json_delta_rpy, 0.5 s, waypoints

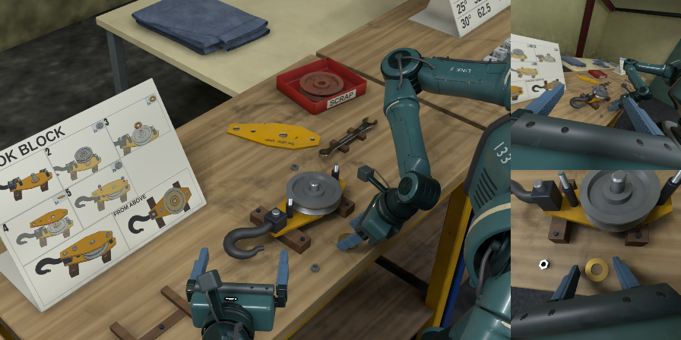R 362 -34 23, 58 -6 -81, -8 -100 1, 60. L 438 320 261, 28 -96 -7, -95 -29 7, 110. Base. Camera 140 946 996, 31 -71 -63, -91 -40 0

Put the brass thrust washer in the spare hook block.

{"right": {"position": {"x": 1.3, "y": -0.5, "z": -7.0}, "rotation": {"roll": 0.0, "pitch": -0.1, "yaw": 0.1}, "grip": 0.18}, "left": {"position": {"x": 0.0, "y": -0.1, "z": 0.0}}}
